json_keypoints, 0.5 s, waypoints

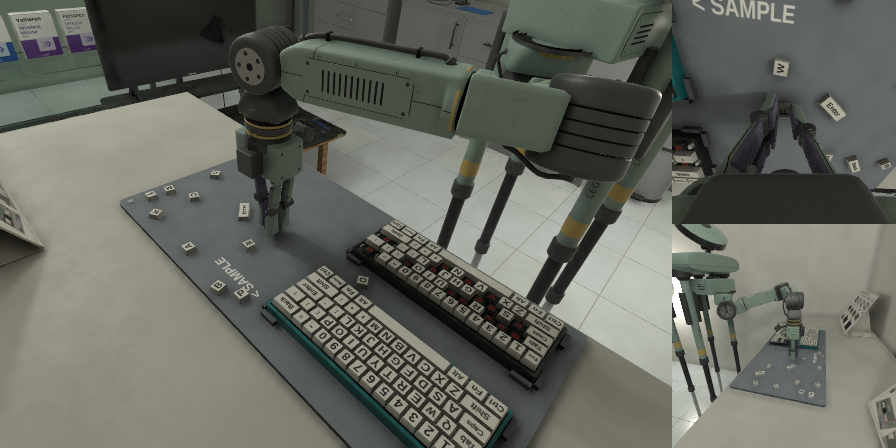R 697 -113 37, 0 0 -100, 23 -97 0, 15. Camera 949 334 440, -51 -59 -62, -79 60 8
{"arm": {"points": [697.0, -113.2, 156.9, 692.5, -96.0, 36.9, 700.9, -130.5, 36.9]}}

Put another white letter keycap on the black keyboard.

{"arm": {"points": [659.1, -40.7, 190.5, 662.0, -24.6, 70.4, 656.5, -57.1, 70.5]}}
